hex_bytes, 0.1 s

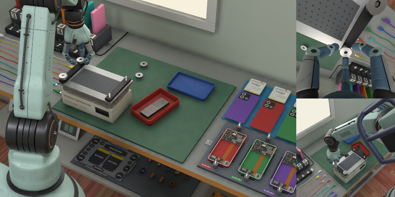R -266 1079 1442, 0 100 1, -84 0 54, 37, tips 0 -26 146, 23 13 147, -23 13 147. Base. Camera 1222, -1 66 75, 100 2 0

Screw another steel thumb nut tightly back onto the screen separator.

8008008007F680055CBE3800800800800800800800800800800800800
